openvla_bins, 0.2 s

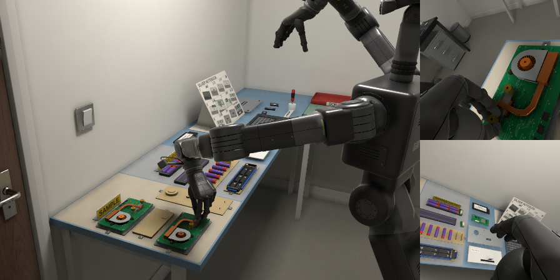R 280 -325 1306, -2 93 37, -70 -28 65, 96, tips 15 -12 123, 21 106 124, 4 106 125, -13 107 122, -28 104 102. L -39 245 1245, -2 93 38, -53 -33 78, 5, tips 15 -36 124, 24 -55 125, 6 -56 125, -10 -43 56, -22 -42 51. Base. Camera 725, 3 -93 -37

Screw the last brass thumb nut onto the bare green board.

128 128 128 128 128 128 255 128 128 128 128 128 128 128 128 128 128 128 128 128 128 128 128 128 127 128 122 125 0 128 131 129 128 126 128 128 127 129 128 128 128 128 128 128 128 128 128
